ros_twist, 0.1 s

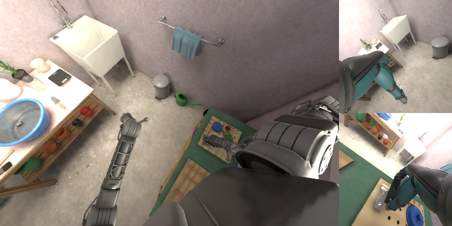R 74 -333 100, 3 -7 -100, 97 24 1, 82, tips 15 0 124, 24 97 127, 6 96 125, -10 43 56. L 508 -4 281, 0 0 -100, -100 0 0, 96, tips 15 12 123, 21 -106 124, 4 -106 125, -13 -107 122. Base. Camera 202 -37 973, 27 -24 -93, -67 -74 0

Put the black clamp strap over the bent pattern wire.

right_twist: {linear: {x: -0.002, y: -0.001, z: -0.053}, angular: {x: -0.01, y: -0.01, z: 0.08}}
right_gripper: {position: 0.067}
right_thumb: {thumb_x: 0.000, thumb_y: 0.000, thumb_z: 0.000}
right_index: {index_x: 0.000, index_y: 0.000, index_z: 0.000}
right_middle: {middle_x: 0.000, middle_y: 0.000, middle_z: 0.000}
right_ring: {ring_x: 0.000, ring_y: 0.000, ring_z: 0.000}
left_twist: {linear: {x: 0.000, y: 0.000, z: 0.000}, angular: {x: 0.00, y: 0.00, z: 0.00}}
left_gripper: {position: 0.096}
left_thumb: {thumb_x: 0.000, thumb_y: 0.000, thumb_z: 0.000}
left_index: {index_x: 0.000, index_y: 0.000, index_z: 0.000}
left_middle: {middle_x: 0.000, middle_y: 0.000, middle_z: 0.000}
left_ring: {ring_x: 0.000, ring_y: 0.000, ring_z: 0.000}
cmd_vel: {linear: {x: 0.000, y: 0.000}, angular: {z: 0.00}}
